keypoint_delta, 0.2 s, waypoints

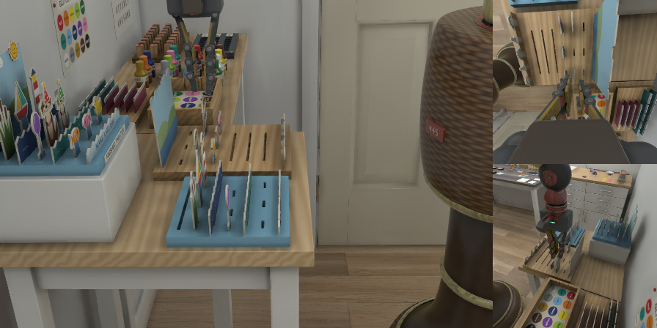R -92 343 1066, 1 100 0, -100 1 5, 13. Camera 1261, -2 43 90, 100 4 0

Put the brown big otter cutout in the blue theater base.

R501504500498501501498500500
